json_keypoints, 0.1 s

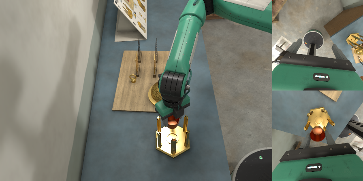R 444 -479 205, 0 1 -100, -98 21 0, 51. L 500 -27 400, 0 0 -100, 0 -100 0, 110. Base. Camera 788 -156 1026, -33 -50 -80, -75 65 -10
{"right": {"points": [443.8, -479.8, 324.8, 478.5, -486.4, 204.8, 408.7, -471.7, 204.9]}, "left": {"points": [500.2, -27.1, 520.3, 500.2, -92.0, 400.2, 500.1, 38.0, 400.4]}, "base": [0.0, 0.0, 0.000]}

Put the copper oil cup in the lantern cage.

{"right": {"points": [440.5, -480.6, 316.6, 470.5, -486.2, 196.5, 410.2, -473.5, 196.7]}, "left": {"points": [500.1, -27.1, 520.3, 500.2, -92.0, 400.3, 500.1, 38.0, 400.3]}, "base": [0.1, 0.0, 0.000]}
